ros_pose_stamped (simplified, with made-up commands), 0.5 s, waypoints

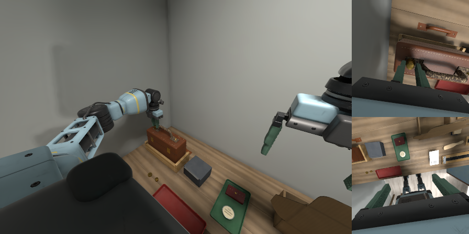R 360 -44 469, 0 0 -100, 0 -100 0, 110. L 513 558 212, 0 1 -100, -7 -100 -1, 26. Base. Camera 95 56 658, 67 53 -51, 62 -78 0
right_pose: {position: {x: 0.3604, y: -0.0440, z: 0.4686}, orientation: {x: -1.000, y: 0.000, z: 0.001, w: 0.001}}
right_gripper: {position: 0.1100}
left_pose: {position: {x: 0.5127, y: 0.5579, z: 0.2119}, orientation: {x: -0.999, y: 0.034, z: -0.001, w: 0.003}}
left_gripper: {position: 0.0257}
base: {forward: 0.0000, left: 0.0000, turn_left: 0.000}

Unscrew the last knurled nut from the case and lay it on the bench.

right_pose: {position: {x: 0.3603, y: -0.0440, z: 0.4687}, orientation: {x: -1.000, y: 0.000, z: 0.001, w: 0.001}}
left_pose: {position: {x: 0.5128, y: 0.5583, z: 0.2125}, orientation: {x: -0.824, y: 0.566, z: 0.001, w: 0.000}}
base: {forward: -0.0001, left: 0.0000, turn_left: 0.000}
